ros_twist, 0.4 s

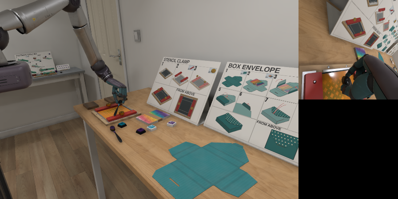R 556 92 58, -16 -19 -97, 76 -65 0, 9, tips 15 29 124, 15 63 126, 6 43 72, -9 40 65, -22 39 58. Base. Camera 119 -914 419, 50 80 -32, 83 -55 -8

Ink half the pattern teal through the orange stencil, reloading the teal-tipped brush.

twist: {linear: {x: -0.035, y: -0.041, z: 0.118}, angular: {x: -0.46, y: 0.39, z: 0.00}}
gripper: {position: 0.006}
thumb: {thumb_x: 0.000, thumb_y: 0.000, thumb_z: 0.000}
index: {index_x: 0.000, index_y: 0.000, index_z: 0.000}
middle: {middle_x: 0.000, middle_y: 0.000, middle_z: 0.000}
ring: {ring_x: 0.000, ring_y: 0.000, ring_z: 0.000}
little: {little_x: 0.000, little_y: 0.000, little_z: 0.000}
cmd_vel: {linear: {x: 0.000, y: 0.000}, angular: {z: 0.000}}
